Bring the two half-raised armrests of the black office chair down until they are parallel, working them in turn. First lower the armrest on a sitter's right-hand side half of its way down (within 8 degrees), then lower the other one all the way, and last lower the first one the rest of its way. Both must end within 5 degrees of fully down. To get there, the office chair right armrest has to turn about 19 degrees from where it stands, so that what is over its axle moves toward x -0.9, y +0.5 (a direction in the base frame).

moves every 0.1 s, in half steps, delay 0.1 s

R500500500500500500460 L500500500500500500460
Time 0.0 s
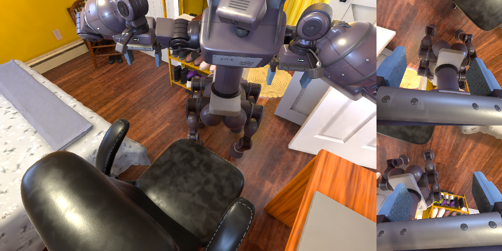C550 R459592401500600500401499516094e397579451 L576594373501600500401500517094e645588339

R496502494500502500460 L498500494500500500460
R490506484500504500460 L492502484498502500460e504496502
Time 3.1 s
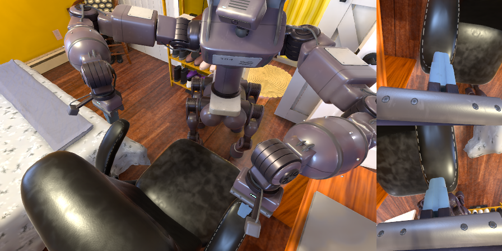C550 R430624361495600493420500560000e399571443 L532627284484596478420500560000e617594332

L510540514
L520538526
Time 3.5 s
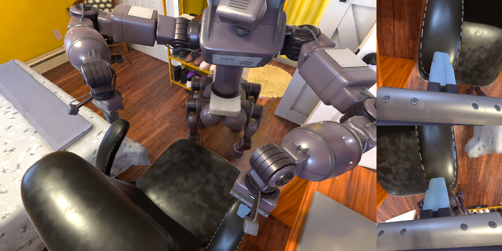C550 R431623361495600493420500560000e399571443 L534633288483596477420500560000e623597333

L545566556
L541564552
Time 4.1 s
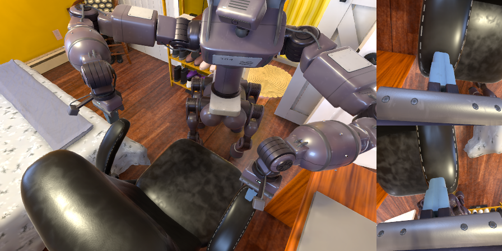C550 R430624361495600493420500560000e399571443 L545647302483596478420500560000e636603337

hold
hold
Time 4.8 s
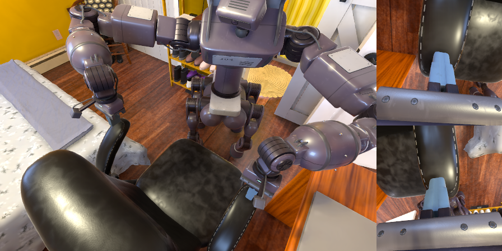C550 R431630361495600493421500561000e399571443 L545646302484596478420500560000e636602337

R510538514
R522542530 Le502494498
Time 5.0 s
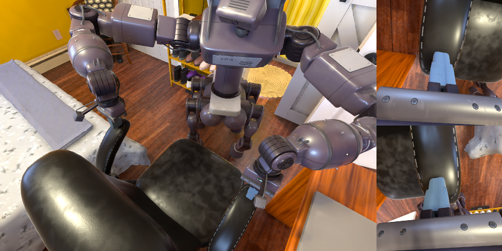C550 R431632362494600493421500561000e399571443 L545645302483596478420500560000e636601337

R532552542
R537558548500502500500
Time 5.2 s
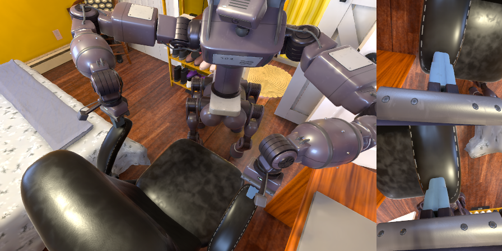C550 R434635366495600493421500561000e398574445 L545645302483596478420500560000e636601336

R539560550
R539558550
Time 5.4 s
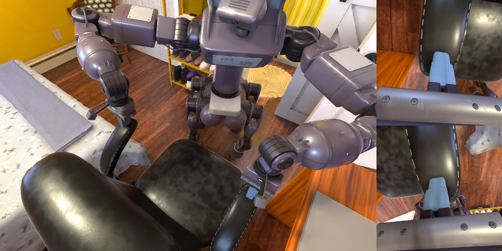C550 R438640371495600493421500561000e398576447 L545645302483596478420500560000e636601336

R539558550e500500508
R539558548
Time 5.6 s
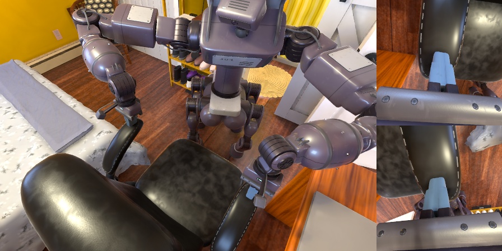C550 R442645376495600493421500561000e397577448 L545645302483596478420500560000e636601336

R538560546
R536562544
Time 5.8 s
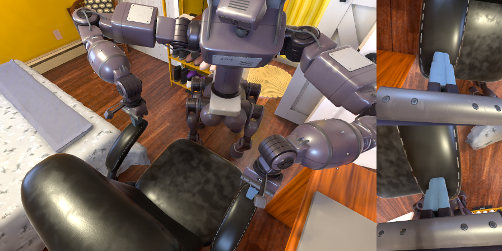C550 R445651381494600493421500561000e398576448 L545645302483596478420500560000e636601336

R534562542
R530560536
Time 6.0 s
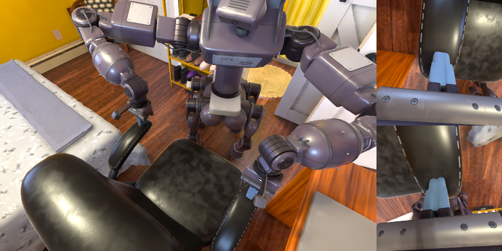C550 R449657385494600492421500562000e398574445 L545645302483596478420500560000e636601336

R524552528
R516542520
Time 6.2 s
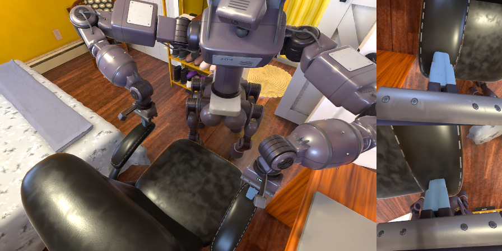C550 R452663389494600492421500562000e399570440 L545645302483596478420500560000e636601336

R512532514
R508528510
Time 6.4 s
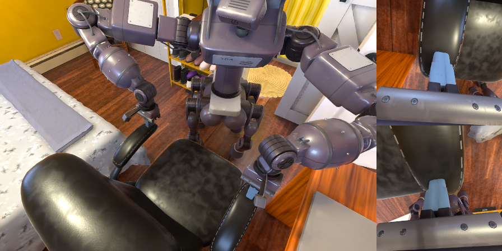C550 R453666391494600492421500562000e401568435 L545645302483596478420500560000e636601336

R506524508
R506522506
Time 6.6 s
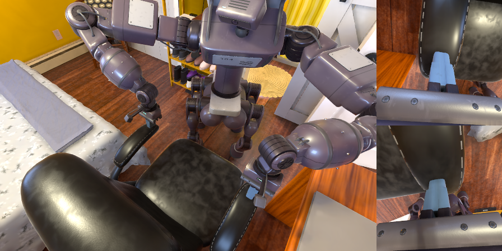C550 R454667391494599492421500562000e401567433 L545645302483596478420500560000e636600337

R502522504
hold
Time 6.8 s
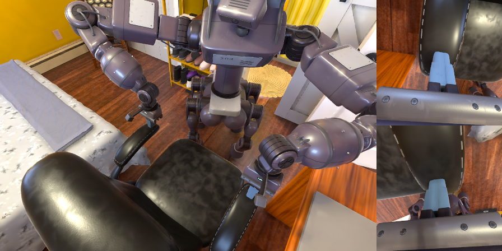C550 R455667392493599491421500562000e402567433 L545645302483596478420500560000e636601337

L498500498
hold
